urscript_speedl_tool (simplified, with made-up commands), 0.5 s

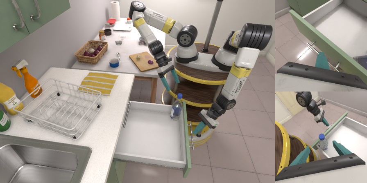R 225 684 806, 45 79 -42, -69 0 -73, 93. L 352 869 572, -50 85 -19, -36 0 93, 0. Camera 1579, 0 68 74, 100 1 0

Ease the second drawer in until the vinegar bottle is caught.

right: speedl(in_tool([-0.044, -0.012, -0.046, 0.00, 0.00, 0.00]), a=5)
right: rq_move(39)
left: speedl(in_tool([0.000, 0.000, 0.000, 0.00, 0.00, 0.00]), a=5)
left: rq_move(254)
